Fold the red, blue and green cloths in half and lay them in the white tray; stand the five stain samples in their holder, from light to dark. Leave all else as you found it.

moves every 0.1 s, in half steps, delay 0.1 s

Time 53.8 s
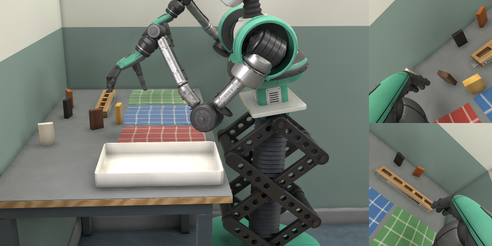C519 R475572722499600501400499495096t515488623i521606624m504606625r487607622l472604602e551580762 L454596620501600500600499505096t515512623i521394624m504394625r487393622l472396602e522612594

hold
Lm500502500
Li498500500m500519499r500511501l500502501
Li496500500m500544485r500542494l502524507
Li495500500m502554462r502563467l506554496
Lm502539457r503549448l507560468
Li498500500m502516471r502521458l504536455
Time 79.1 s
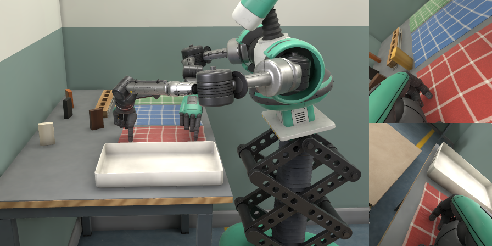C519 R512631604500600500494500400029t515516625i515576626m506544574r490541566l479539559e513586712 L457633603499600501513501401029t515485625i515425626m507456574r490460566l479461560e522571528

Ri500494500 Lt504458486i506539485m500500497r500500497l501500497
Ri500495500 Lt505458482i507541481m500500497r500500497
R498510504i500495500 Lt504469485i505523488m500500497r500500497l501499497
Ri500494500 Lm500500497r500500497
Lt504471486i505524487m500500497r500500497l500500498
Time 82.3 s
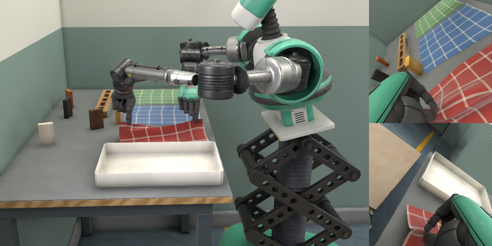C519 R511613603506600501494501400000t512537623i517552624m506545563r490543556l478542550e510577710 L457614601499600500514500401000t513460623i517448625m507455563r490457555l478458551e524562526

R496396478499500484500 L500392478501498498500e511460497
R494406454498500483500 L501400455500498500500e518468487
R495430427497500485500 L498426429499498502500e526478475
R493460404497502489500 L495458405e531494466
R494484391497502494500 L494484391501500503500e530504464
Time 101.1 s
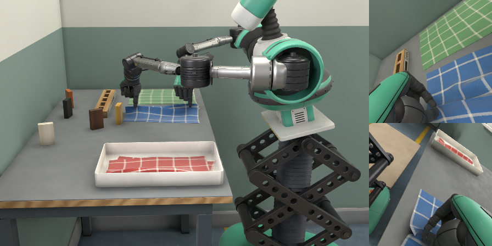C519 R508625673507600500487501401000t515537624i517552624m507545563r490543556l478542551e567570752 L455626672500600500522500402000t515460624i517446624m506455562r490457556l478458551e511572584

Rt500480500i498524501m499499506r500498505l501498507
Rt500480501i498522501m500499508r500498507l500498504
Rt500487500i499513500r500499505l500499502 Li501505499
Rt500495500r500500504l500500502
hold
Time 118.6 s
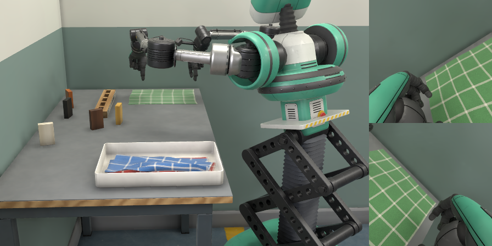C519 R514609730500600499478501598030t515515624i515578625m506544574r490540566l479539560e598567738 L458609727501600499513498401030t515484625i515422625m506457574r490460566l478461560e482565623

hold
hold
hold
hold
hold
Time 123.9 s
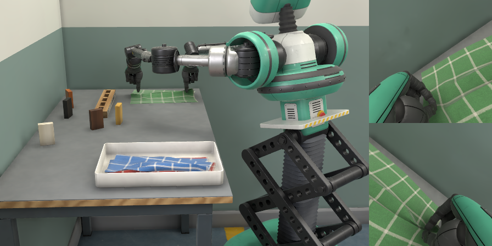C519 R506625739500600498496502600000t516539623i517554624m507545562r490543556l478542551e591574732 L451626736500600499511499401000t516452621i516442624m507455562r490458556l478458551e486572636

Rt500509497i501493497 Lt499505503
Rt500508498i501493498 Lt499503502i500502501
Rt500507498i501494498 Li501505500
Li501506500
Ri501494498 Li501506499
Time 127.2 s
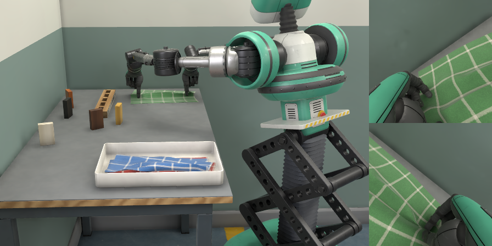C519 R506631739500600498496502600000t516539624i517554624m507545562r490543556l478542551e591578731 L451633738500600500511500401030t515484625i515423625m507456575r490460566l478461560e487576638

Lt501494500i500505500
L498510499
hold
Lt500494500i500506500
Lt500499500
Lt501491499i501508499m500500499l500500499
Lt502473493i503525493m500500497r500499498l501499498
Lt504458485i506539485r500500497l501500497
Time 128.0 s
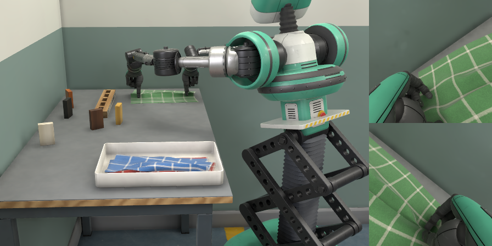C519 R506631739500600498496502600000t516539624i517554624m507545562r490543556l478542551e591578731 L451633738500600499511499401019t515478624i516433624m507456573r490460565l479461559e487576638

Lt505456481i506537482m500500497r500500497l501499497
L499502502t504472486i505523488m500500497r500500497
Lm500500497r500500497l501500498
Lt504471485i505525487m500500497r500500497l500500498
Lt504469484i505526485m500500497r500500497l500500498
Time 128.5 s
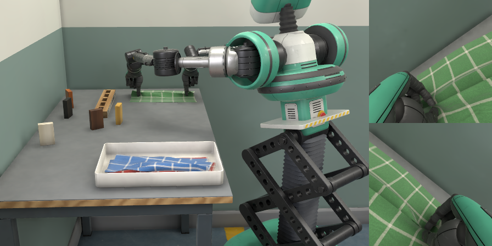C519 R506631739500600498496502600000t516539624i517554624m507545562r490543556l478542551e591578731 L451634737500600499511499401000t516462621i517447621m507456568r490460560l479460555e487576638

Lt505467483i506528484m500500497r500499497l500500498
Lt505466482i506529483m500500497l500499498
Lt505466481i506530482m500500497r500499498l500499498
Lt505464480i507531481
Li507531480m500499498r499499499l500499499
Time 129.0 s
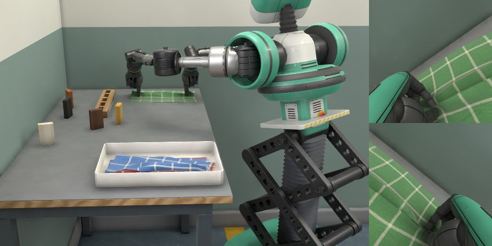C519 R506631739500600498496502600000t516539624i517554624m507545562r490543556l478542551e591578731 L451633737500600499511499401000t516462622i517448623m507455563r490458557l478459551e487576638

Lt505463480
Lt505462479i507531479r499499499l500499499
R500502500 L499504502t505465481i507529482r500498499
R499492502 L500492500t503471487i505524488
R499478502 L500476500t502479492i503517493
R501468503e500478504 L500462500t502482494i503514495
R503468499 L502458501t501484495i502512496
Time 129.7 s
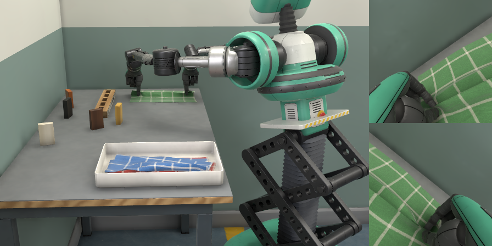C519 R506628739500600498496502600000t516539624i517554624m507545562r490543556l478542551e591576732 L451631738500600499511499401000t516462623i518448624m507455563r490457556l478458551e486574638

R503480499 L503474499t501486496i500510496
L500488500t501488496i498509496
R500500500 Li500508497
Lt502490497
Li501507497
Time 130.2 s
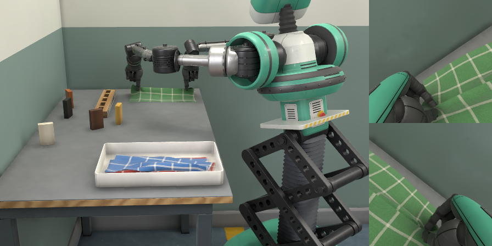C519 R506625739500600498496502600000t516539624i517554624m507545562r490543556l478542551e591574732 L451626738500600499511499401000t513461624i517448625m507455563r490457556l478458551e486573638

Lt503491497
hold
Li501507498
hold
R501492498 L501492498i501506498
R503476499 L503476495e497482492
R505452498502498501500 L505450491502498501500
R508428497504494500500 L509422487
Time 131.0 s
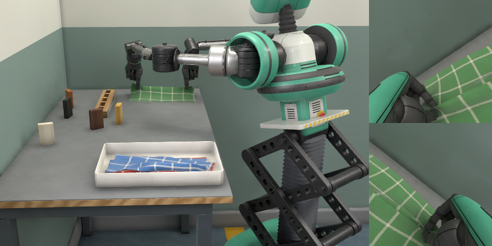C519 R507620739500600498496502600000t516539624i517554624m507545562r490543556l478542551e591572733 L451621737500600499512499401000t513461624i517448625m507455563r490457556l478458551e486570636

R512408495504494500500 L515404481503498499500
R512400495503494499500 L515394476504498500500
R510402494503490499500e511450506 L516398465503492499500e492458455
R508414488503480499500e516454508 L518410453503484499500e491458444
R507426486503472499500e521462511 L522426437501476498500
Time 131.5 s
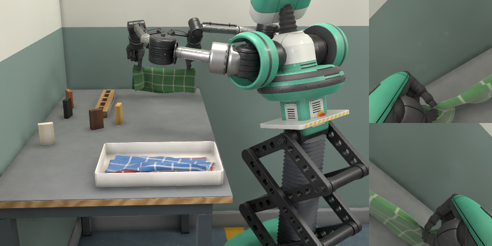C519 R509597737500600502486498599000t516539624i517554624m507545562r490543556l478542551e594561734 L455597729499600502518502402000t513461624i517448625m507455563r490457556l478458551e483560625

R505436482502466501500 L524436423501470498500
R503442481502462501500 L526442415500466500500
R503446481500462500500 L526446415500466500500
R503450486500466500500 L524452424500470500500
R503462490500476500500 L517462441501478498500
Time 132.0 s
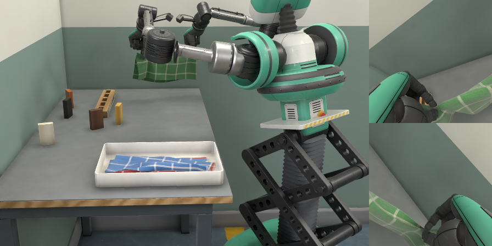C519 R510582733499600503456497590000t516539624i517554624m507545562r490543556l478542551e599555738 L461582709498600503544504411000t513461624i517448625m507455563r490457556l478458551e483556604

R502476492500484500500 L510476463498486499500
R500488496 L504488484498494499500
hold
hold
hold
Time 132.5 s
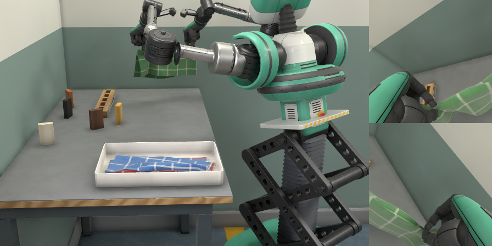C519 R510579732499600503450497587000t516539624i517554624m507545562r490543556l478542551e600554738 L462579704498600503550504414000t514461624i517448625m507455563r490457556l478458551e483556601

hold
hold
hold
hold
hold
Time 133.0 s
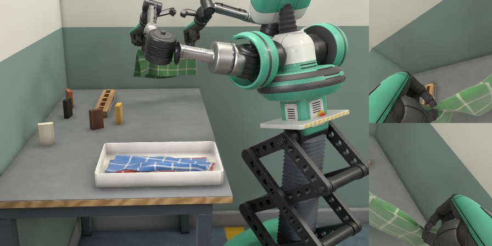C519 R510579732499600503450497587000t516539624i517554624m507545562r490543556l478542551e600554738 L462579704498600503550503413000t514461624i517448625m507455563r490457556l478458551e483556601

B500500504
B501500510
L501500498 B501499517
B502499524
B502499530
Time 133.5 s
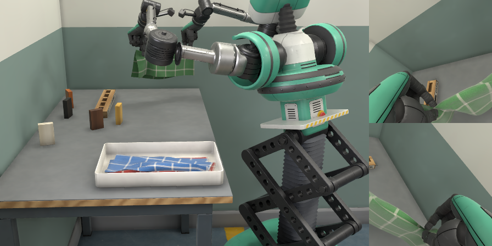C519 R506579728498600503446497584000t516539624i517554624m507545562r490543556l478542551e596554738 L459579699498600503554503416000t514461624i517448625m507455563r490457556l478458551e485556596

B503499536
B503498542
B503498549
B503498554
B504498559
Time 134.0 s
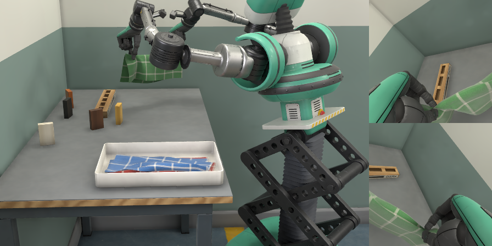C519 R491579713498600502434497575000t516539624i517554624m507545562r490543556l478542551e579554736 L450579676498600502566503425000t514461624i517448625m507455563r490457556l478458551e491556578

B505498564
B505498569
B505498573
B505498577
B506497581
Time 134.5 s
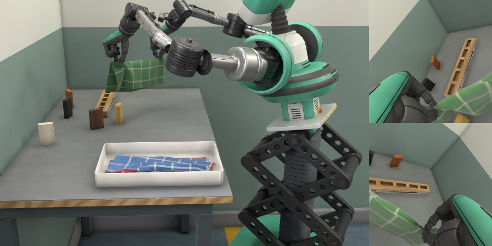C519 R474579683498600502418497557000t516539624i517554624m507545562r490543556l478542551e553554727 L443579638497600502582503443000t514461624i517448625m507455563r490457556l478458551e507556553

B506497584
B506497586
B506498587
B506497589
B506497591
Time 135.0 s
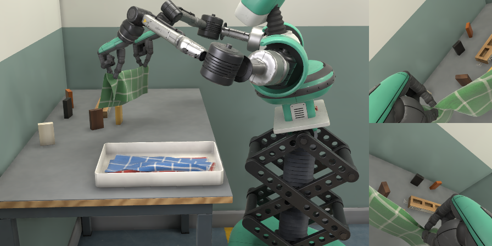C519 R463579643497600501404497529000t516539624i517554624m507545562r490543556l478542551e525554709 L447579590497600501596503471000t514461624i517448625m507455563r490457556l478458551e534556529

B506497591
B507497591
B507497590
B507497590
B506498588
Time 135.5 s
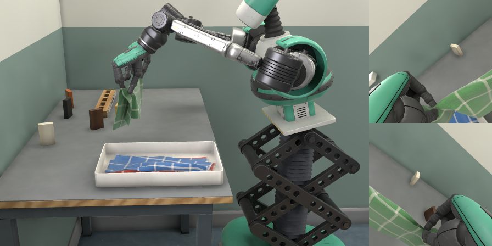C519 R465579599497600500400497497000t516539624i517554624m507545562r490543556l478542551e503554681 L467579544497600500600503503000t514461624i517447625m507455563r490457556l478458551e568556513

R502498501499500502500 B506498586
B506497584
Lt502492498 B506497581
B505497578
B505498573
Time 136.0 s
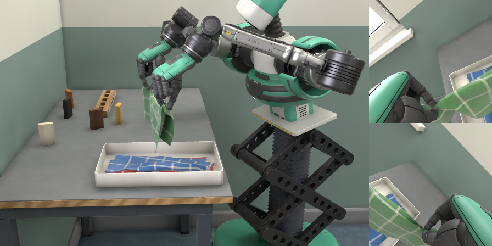C519 R480579561496600499405496468000t516539624i517554624m507545562r490543556l478542551e492554651 L497579509497600499595503532000t514461624i517447625m507455563r490457556l478458551e603556509

B505498570
B505498565
B504498560
B503498555
B503498550
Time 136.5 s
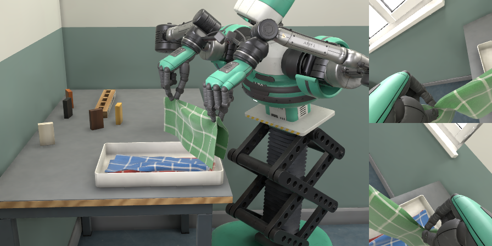C519 R498579536497600498415496448000t516539624i517554624m507545562r490543556l478542551e490554626 L527579489497600498585503552000t514461624i517447625m507455563r490457556l478458551e630556513

B503498544
B503499537
B502499531
B502499524
B501499518
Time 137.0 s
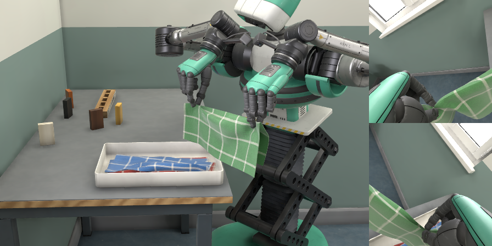C519 R511579524497600498422496437000t516539624i517554624m507545562r490543556l478542551e491554612 L545579481497600498578503563000t514461624i517447625m507455563r490457556l478458551e645556518

B501500511
hold
hold
hold
hold
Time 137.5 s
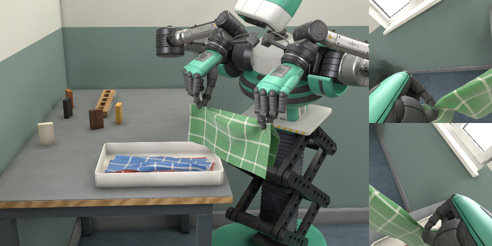C519 R513579522497600497423496436000t516539624i517554624m507545562r490543556l478542551e491554610 L548579480497600498577503564000t514461624i517447625m507455563r490457556l478458551e647556519

hold
hold
hold
hold
hold
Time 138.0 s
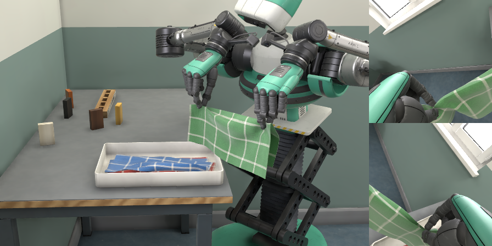C519 R513579522497600497423496436000t516539624i517554624m507545562r490543556l478542551e491554610 L548579480497600498577503564000t514461624i517447625m507455563r490457556l478458551e647556519

hold
hold
hold
R488500510500494500500 L493500519500494500500
R472500519500488500500 L481498542500486500500
R451498533499480502500 L467498568501478498500
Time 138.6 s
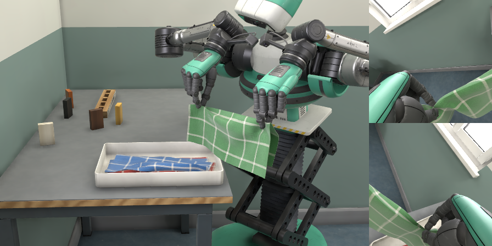C519 R510579524497600497426496433000t516539624i517554624m507545562r490543556l478542551e488555613 L547579483497600498574504568000t514461624i517447625m507455563r490457556l478458551e646556519

R439498543499472502500 L458498589503470499500
R431500550497468501500 L452498601503466499500e448466496
R427500550497466501500 L449498607503464499500
R426498552499466502500 L449498607504462497500
R426500552499466502500e462520586 L451500607504462497500
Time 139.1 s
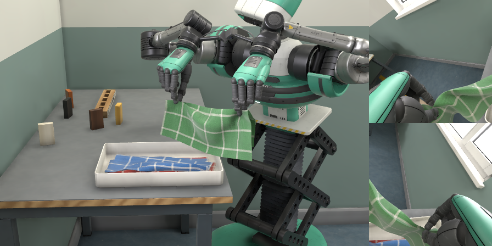C519 R493579535496600494447493416000t516539624i517554624m507545562r490543556l478542551e475561632 L535579508499600499551501586000t514461624i517447625m507455563r490457556l478458551e632548517

R427500550500466500500e469518585 L451498607503462499500
R426498552500466500500 L451498607503462499500
R426500552499466502500 L448500608503464499500e393456532
R424500551497466501500 L448500608503464499500e395442551
R425500549497468501500 L449498607503462499500e402428571
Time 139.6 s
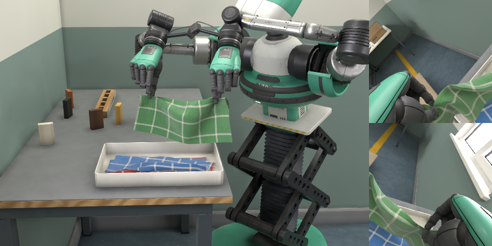C519 R474579548496600492474492404000t516539624i517554624m507545562r490543556l478542551e469566652 L522579536499600501521499598000t514461624i517447625m507455563r490457556l478458551e606537524

R427498550499468502500 L452496606503462499500e411422589
R432500548499468502500 L455496600504464500500e420430598
R437502544499470502500 L457500591504468502500e425458587
R448516534499474502500 L465514572502474501500e435490561
R463534524499480502500 L475534552503482499500e447510538
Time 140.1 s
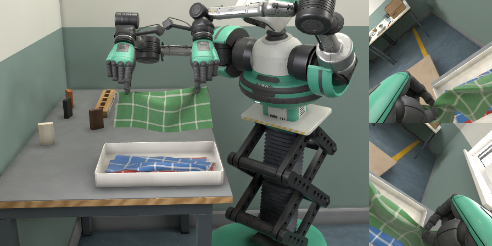C519 R457580560497599490500490401000t516539624i517554624m507545562r490543556l478542551e468569663 L511580560499600502491498600000t514461624i517447625m507455563r490457556l478458551e585524545

R479560510 L486560527501490498500
R493580501 L494580508500496500500
R500588496 L500588496
R501586489 L502586488499500502500
R503576472e500520487 L502576470
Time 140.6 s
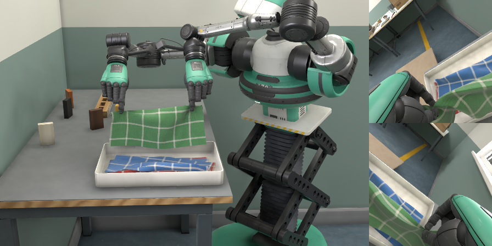C519 R454599560497599489505490401000t516539624i517554624m507545562r490543556l478542551e469576667 L509599562500600503487497599000t514461624i517447625m507455563r490457556l478458551e578531545

R504566453e500516466 L503566452498500499500
R505556437 L504556437
R506552433 L506550433
R506550431 L505548430497500501500
R506548433 L504548432
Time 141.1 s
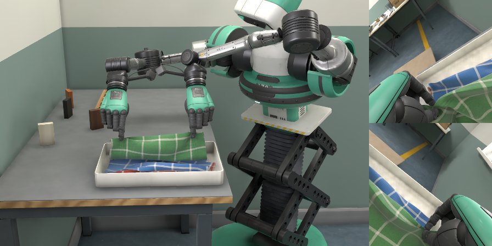C519 R455614545498599490504490401000t516539624i517554624m507545562r490543556l478542551e469581655 L510614548500600502487498599000t514461624i517447625m507455563r490457556l478458551e580537538

R504548432 L504548432
R505546435 L505546435497500501500e515538467
R504538444 L504538444e512540468
R503530459499500502500e509508473 L504530457e510534476
R500512478e509498478 L501514476
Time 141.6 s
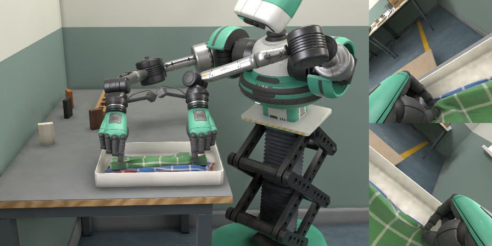C519 R456625530497599490504490401000t516539624i517554624m507545562r490543556l478542551e472585640 L511625532500600500486500599000t514461624i517447625m507455563r490457556l478458551e583546531

hold
hold
R501504503
hold
hold
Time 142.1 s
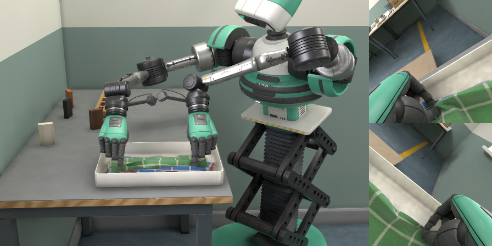C519 R456626529497599490505490401000t516539624i517554624m507545562r490543556l478542551e473585639 L511626531500600500486500599000t514461624i517447625m507455563r490457556l478458551e583546531

hold
hold
R501500498t499505498i500496499m500500501r500500501 L501500498t501493498i500505498
R500502496t499495500i499505501m500498503r500500503l500500502 L500504496t501503499i499495500m500500502r500502503l500500502
R501504494t499483501i499517501m500498508r501497505l501497504 L501504494t501517500i498482501m499501507r500502507l501502506
